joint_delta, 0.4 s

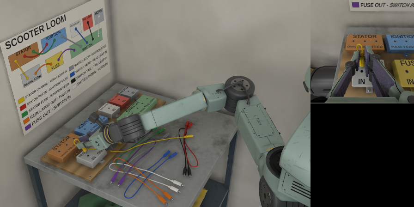R joints 45 103 -91 112 -130 58 74, 874 125 87, 80 15 -58, 18 -98 0, 10. Torso joints 579. Base. Camera 67 708 892, 53 -64 -56, -77 -64 -1

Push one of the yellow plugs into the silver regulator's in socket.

R500495496504491501504490 B500500500
